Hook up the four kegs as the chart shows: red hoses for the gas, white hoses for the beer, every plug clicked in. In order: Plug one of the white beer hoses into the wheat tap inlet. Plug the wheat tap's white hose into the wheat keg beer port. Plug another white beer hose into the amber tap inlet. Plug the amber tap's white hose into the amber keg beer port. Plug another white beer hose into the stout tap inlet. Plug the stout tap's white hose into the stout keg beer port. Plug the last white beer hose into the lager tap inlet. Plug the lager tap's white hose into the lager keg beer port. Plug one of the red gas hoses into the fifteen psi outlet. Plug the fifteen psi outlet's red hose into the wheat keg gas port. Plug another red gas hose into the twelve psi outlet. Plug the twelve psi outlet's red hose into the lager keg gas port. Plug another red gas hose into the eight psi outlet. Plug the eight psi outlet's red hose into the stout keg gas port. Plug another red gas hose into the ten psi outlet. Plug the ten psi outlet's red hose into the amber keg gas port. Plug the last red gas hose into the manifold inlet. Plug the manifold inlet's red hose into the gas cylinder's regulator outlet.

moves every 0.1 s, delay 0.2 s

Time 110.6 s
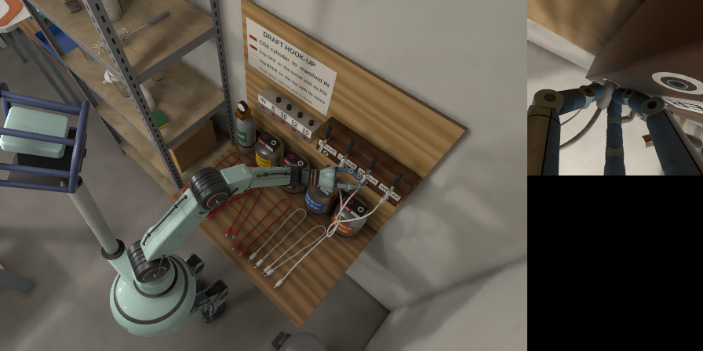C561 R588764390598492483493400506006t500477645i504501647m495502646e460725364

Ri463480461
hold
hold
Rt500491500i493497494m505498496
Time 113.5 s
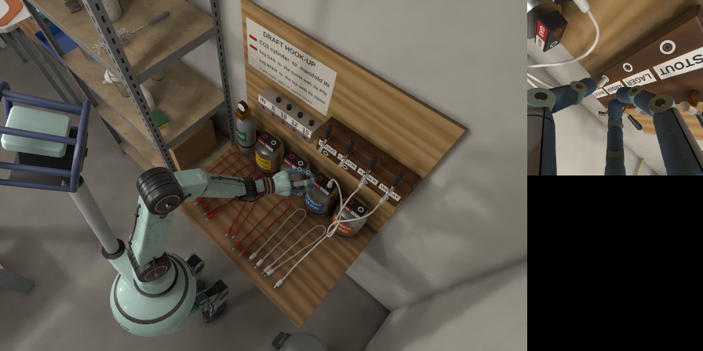C561 R542770396596513525502409541020t500467646i509505646m492505646e429700348

R468532486473485513500
R472533481472487513500
R475534477472488514500
R479533475473489515500
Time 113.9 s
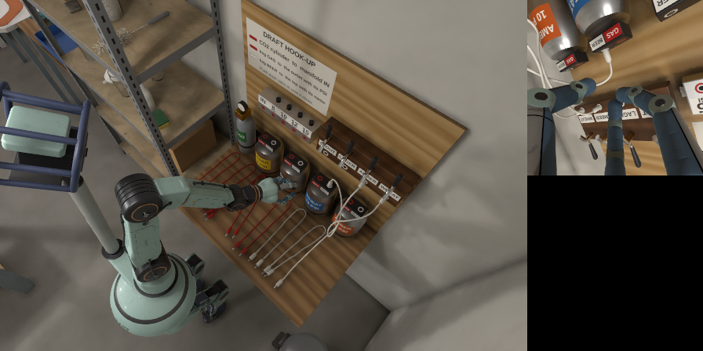C561 R526782393583541538502431572020t500467646i509505646m492505646e418696341

R483531472475490514500
R488525475480492512500
R493517482486494509500
R495514486489495508500
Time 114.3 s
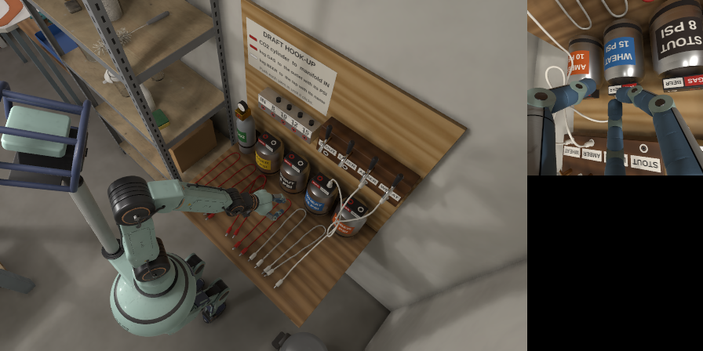C561 R516797382566570528498465593020t500467646i509505646m492505646e415695339

R495514486490495508500
R496515483489494508500
R496521474485491512500
R496528465481488516500
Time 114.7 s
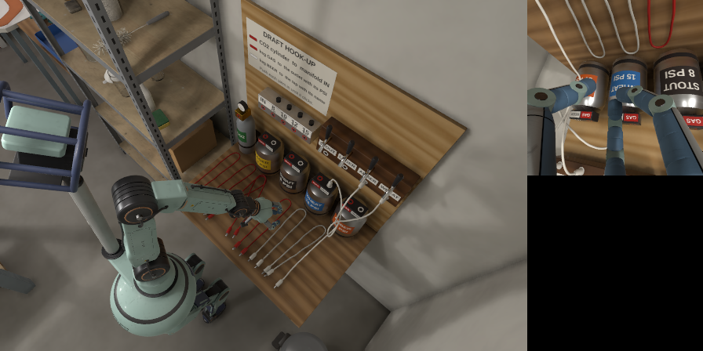C561 R512805375555582519493482598020t500467646i509505646m492505646e417696340

R498531461481487519500
R501531459482487521500
R504530458484486522500
R507529459487486522500
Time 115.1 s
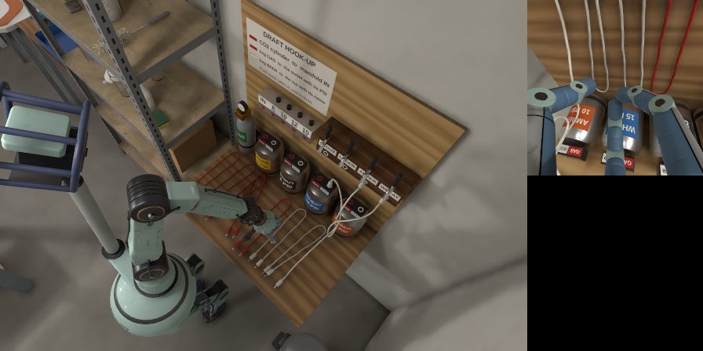C561 R510816361533594505478503597020t500467646i509505646m492505646e426698342

R508528459489486522500
R510527459491486523500
R511526459493486523500
R511526460494486523500
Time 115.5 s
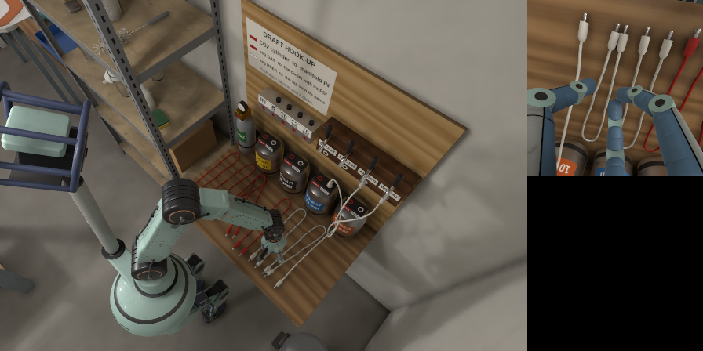C561 R512829343501599489455510589020t500467646i509505646m492505646e447707343

R509527466496488520500
R507529473497490516500
R504529485498494509500
R501526494
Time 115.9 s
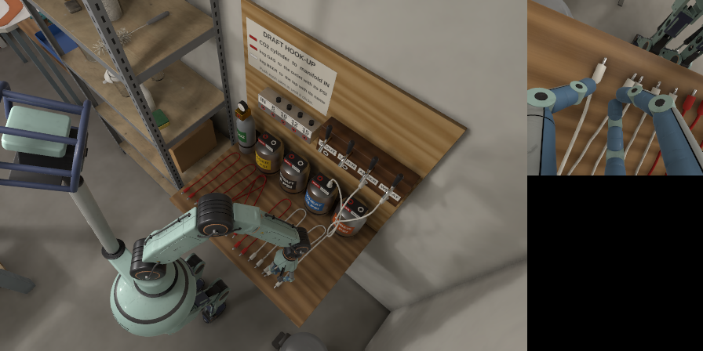C561 R515840326471593479436498577020t500467647i509505646m492505646e468723340

R500514499
R500504500
hold
hold
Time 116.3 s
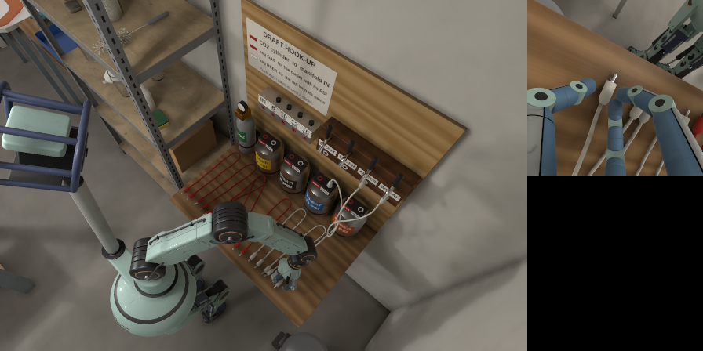C561 R516850321465590476433494574020t500467646i509505646m492505646e476732339

R497505504501500499500
R494510507502501498500
R495511505
R499510502501500499500
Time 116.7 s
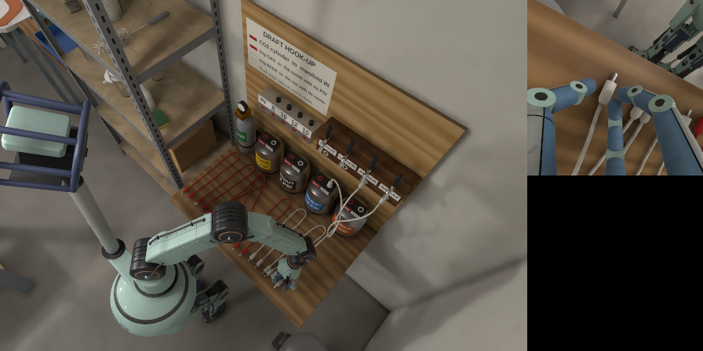C561 R515851322466591476432494573020t500467646i509505646m492505646e476732339

R501508501
R501506501
hold
R500501500
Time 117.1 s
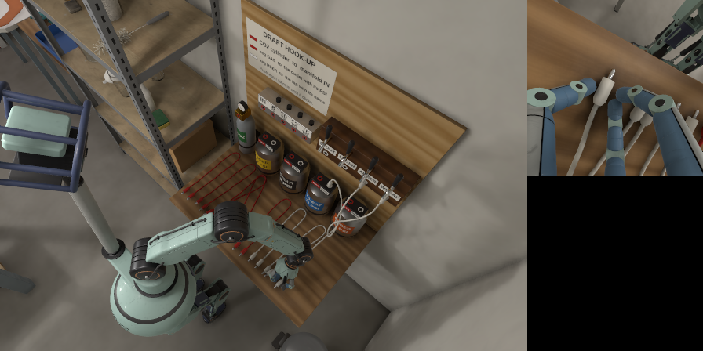C561 R514855323467592478433493574020t500467646i509505646m492505646e477733339

hold
hold
Rt500505500i496498500m504498500
hold
Rt500505500i496498500m504498500
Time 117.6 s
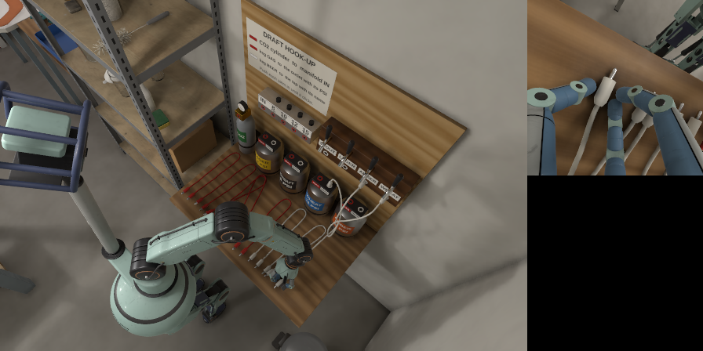C561 R515856324467592478433494574019t500467647i508505646m492505646e477733339

Rt500505500i496498500
Rt500505500
Rt500502500
Rt500508497i487493492m513493492
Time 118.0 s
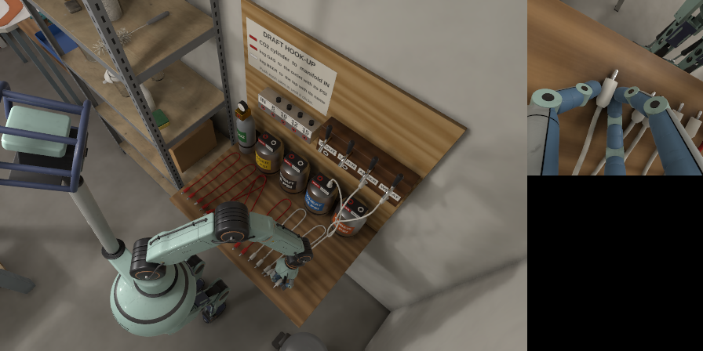C561 R515856324467592478433494574012t500474647i507503648m493503648e477733339

Rt500516492i477487482m523487482
Rt500523488i470483473m530483473
Rt500522489i471484474m530484475
hold
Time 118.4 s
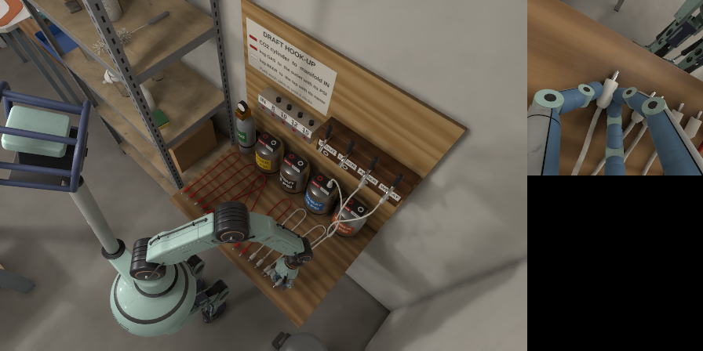C561 R515856324467592478433494574008t500476646i505502647m494502647e477733339

hold
hold
R502486501t500528485i465481465m535481465
R504471502500500498500t500529484i464480463m537480463
R507461503502497493500t500529483i464480462m537480462
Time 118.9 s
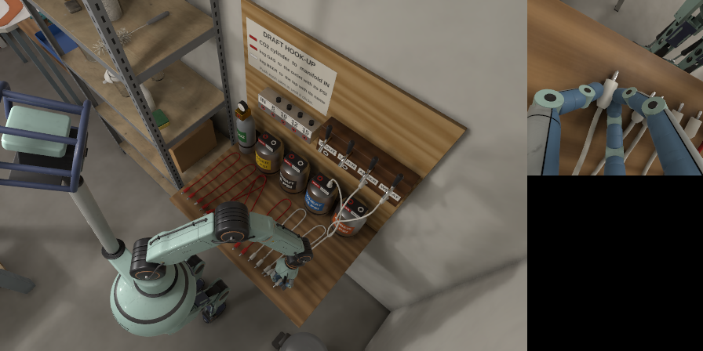C561 R515856324467592478433494574007t500476645i505501647m495502647e477733339

R510458503504494486500
R513461503505491479500
R515465503506488474500
R516467502505488471500
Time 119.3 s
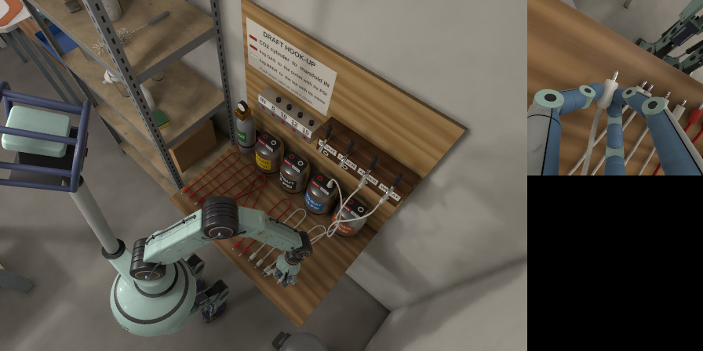C561 R518841325478595480429499571006t500477645i504502647m495502646e467722339

R518465501503488470500
R518465502502489470500
R518465502500489469500
R519463500498489469500
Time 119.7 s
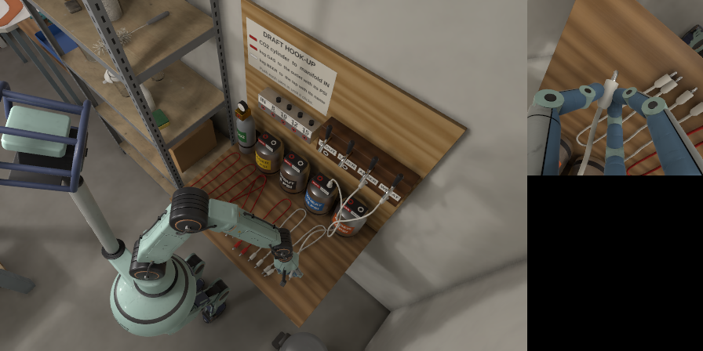C561 R526826326522597487423526558006t500477645i504502647m495502646e448707338

R520462499496489469500
R521461498495488471500
R521460500495486473500
R521461502496484478500
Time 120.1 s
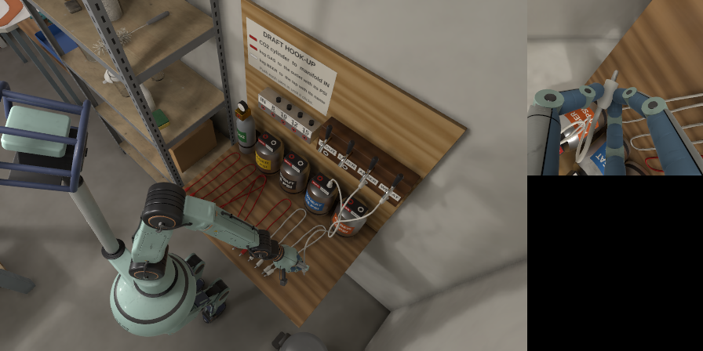C561 R536810326564576492434561545006t500477645i504502647m495502646e434700338

R520465503498483484500
R518471503500484491500
R515477503502486497500
R515480504504488501500
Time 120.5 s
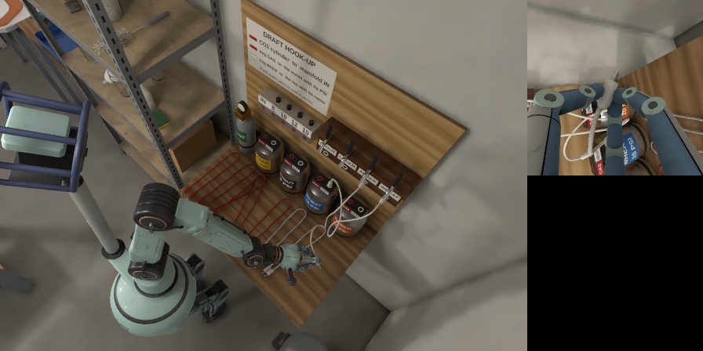C561 R546792327585552506449581527006t500477645i504502647m495502646e431699336

R515484505506490504500
R516488505507492507500
R516492505508495509500
R518494507510498511500
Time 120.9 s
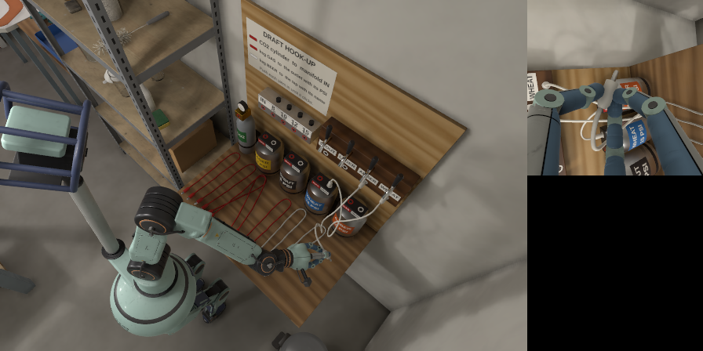C561 R552783330583551524444580522006t500477645i505502647m495502646e433699334

R521495509512500512500
R526496512513501512500
R531498517515502513500
R534501524517502515500
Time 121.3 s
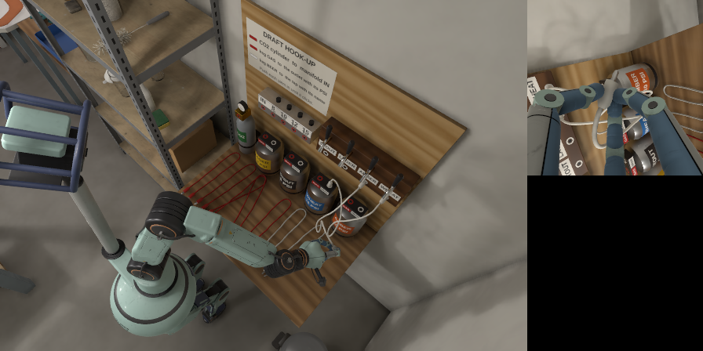C561 R560781333573559536432566530006t500477645i505502647m495502646e441702331

R535505530518501516500
R532511536519499517500
R530517541520497518500
R526521545519496517500t500528484
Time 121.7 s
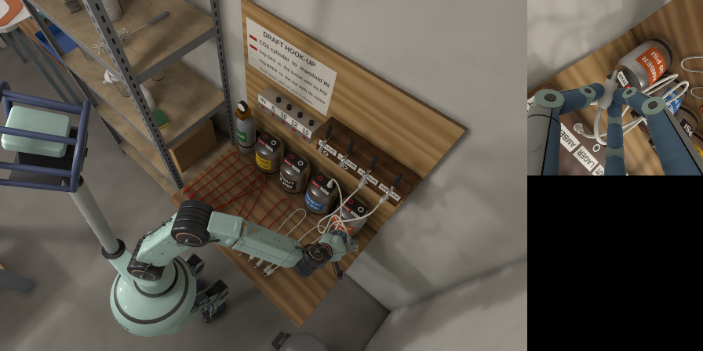C561 R574781343560564549420541545006t500477645i505502647m495502646e456711329

R523522547518496516500
R522514548512498510500
R522505547506499504500
R519499541503500501500
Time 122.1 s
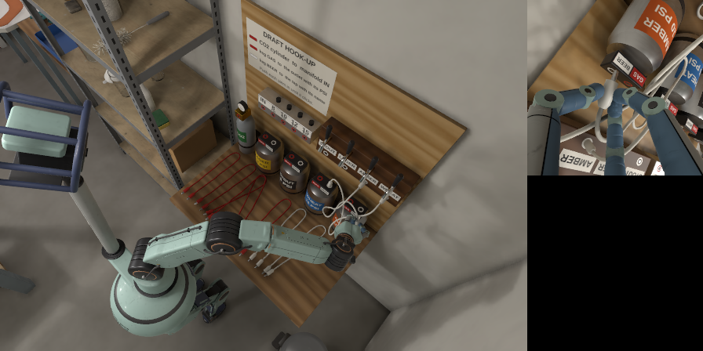C561 R585790363540562568412506547006t500477645i505502647m495502646e476730329

R514499529
R508499515
R503499505
hold
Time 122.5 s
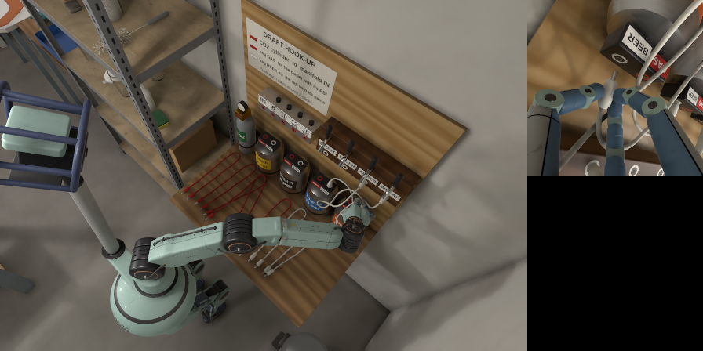C561 R593791380537560571411499546006t500477645i505502647m495502646e483742334

hold
hold
hold
hold
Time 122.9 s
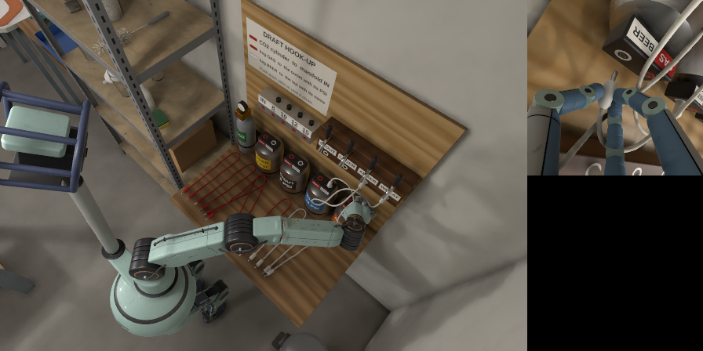C561 R594791381537559571412499547006t500477645i505502647m495502646e484743334

hold
hold
hold
hold
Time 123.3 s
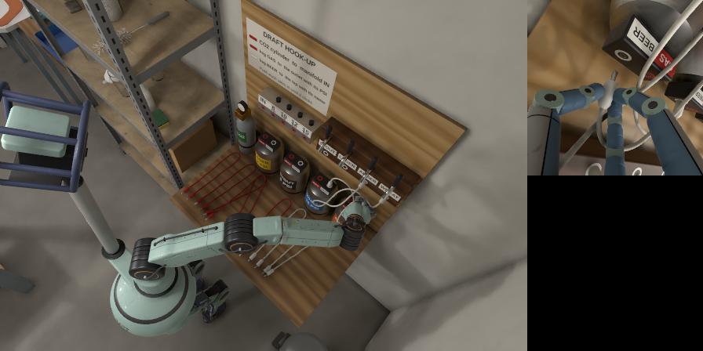C561 R594791381537559571412499547006t500477645i505502647m495502646e484743334

hold
hold
hold
hold
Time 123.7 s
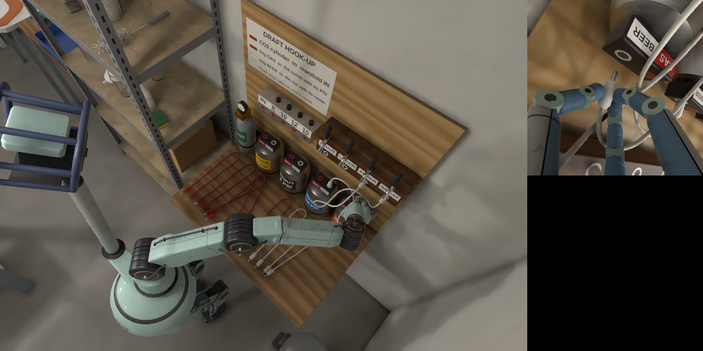C561 R594791381537559571412499547006t500477645i505502647m495502646e484743334

hold
hold
R501504501499501502500
R501508501499503504500
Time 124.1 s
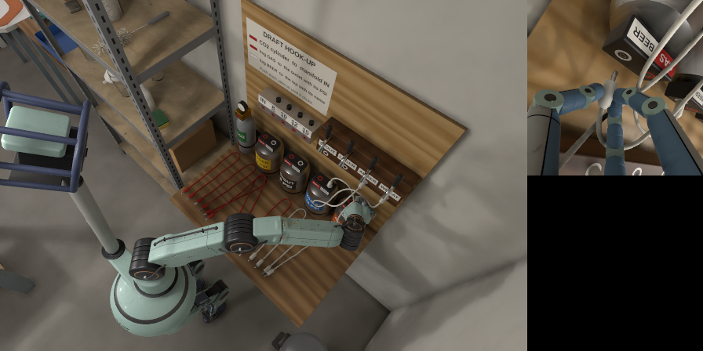C561 R594791381537559571412499547006t500477645i505502647m495502646e484743334

R502510501499503505500
R502510502499503505500
R501509501
R500506501
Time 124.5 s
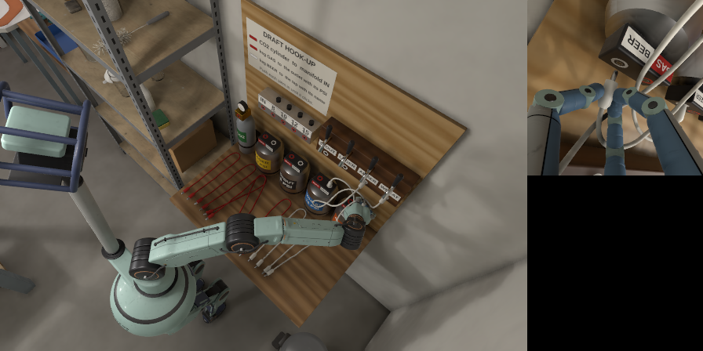C561 R594794381537562569413495550006t500477645i505502647m495502646e484745335

R500505501
R501504502
R501503501
hold
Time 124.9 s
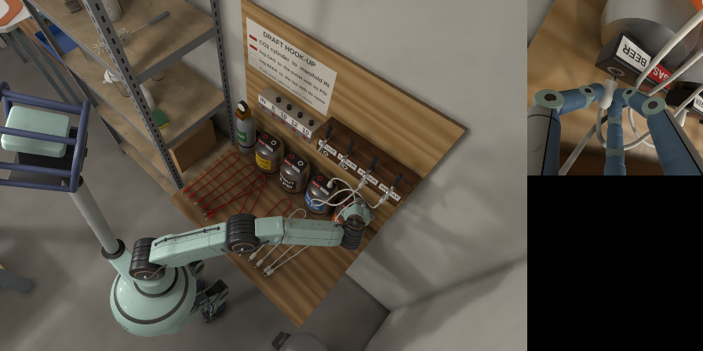C561 R594796381536563569414494551006t500477645i505502647m495502646e485746335

R500501501
hold
hold
hold
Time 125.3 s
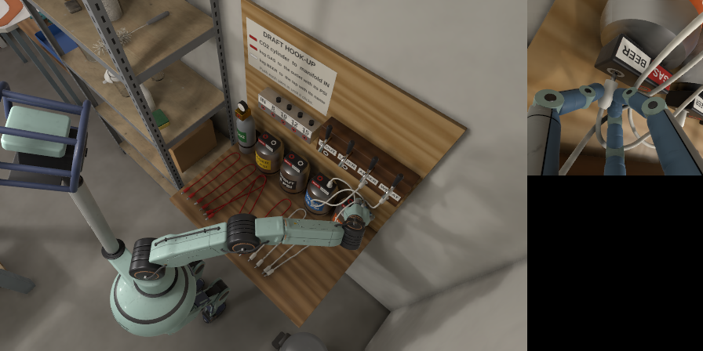C561 R594796381536563569414494551006t500477645i505502647m495502646e485746335

hold
R500504501
R500507501
R501510501
R501512501
R501512501
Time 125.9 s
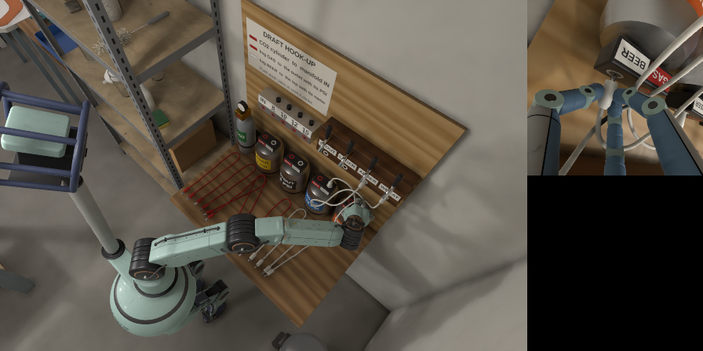C561 R594797381537562569414494551006t500477645i504502647m495502646e485746335

R501511501
R502512501i464480462
R502513501
Rt500528484
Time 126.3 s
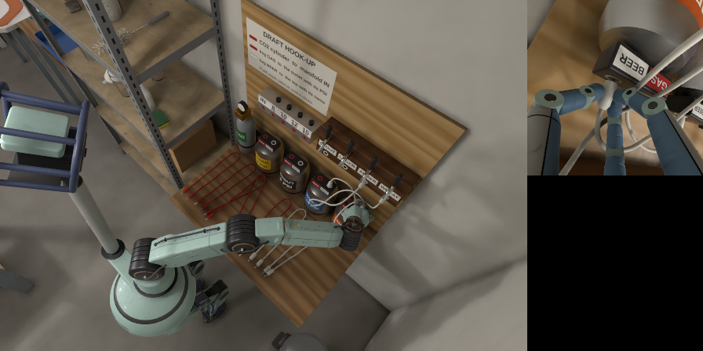C561 R594799381537562569414495551006t500478645i504502646m495502647e485746335

R501512502
hold
hold
R501513501
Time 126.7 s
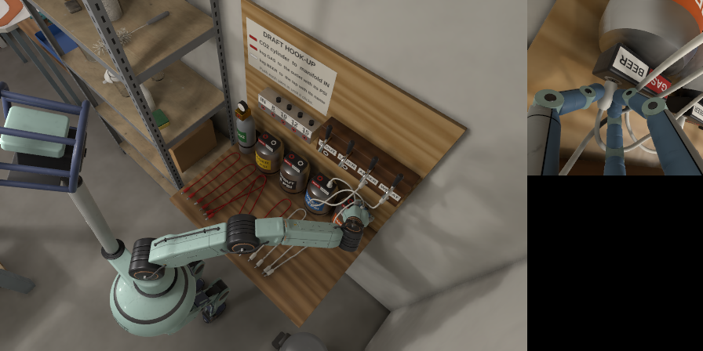C561 R594799381537562569414495551006t500478644i504502646m494502647e485747335

hold
hold
R501511502
hold
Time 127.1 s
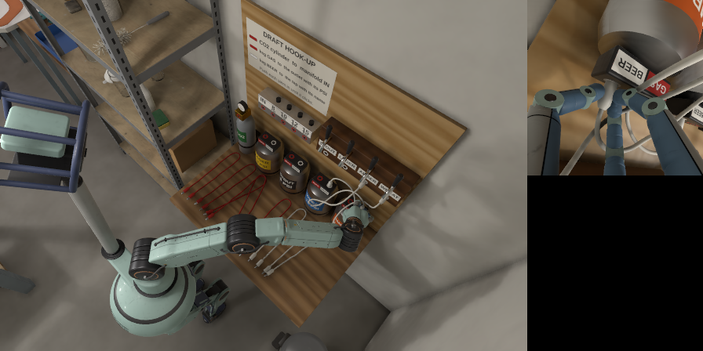C561 R594800381537562569414495551006t500478644i503502646m494502647e485747335

hold
hold
R502508502
R502506502
R501505502
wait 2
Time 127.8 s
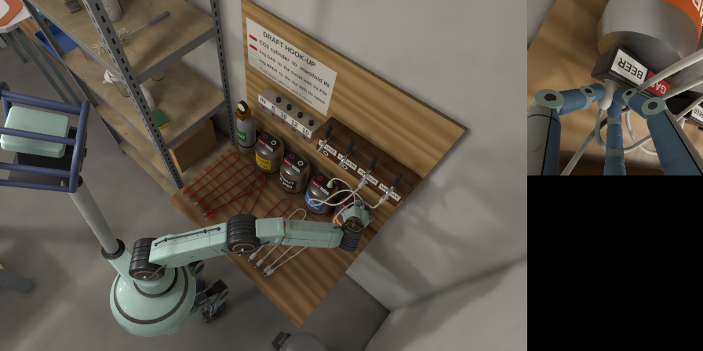C561 R594800381537562569414494551006t500478644i503502646m494502647e485747335

Rt500492500i495497495m507497495
Rt500482500i505503500m497502500
Rt500483499m498503500
Rt500488500
Rt500501501
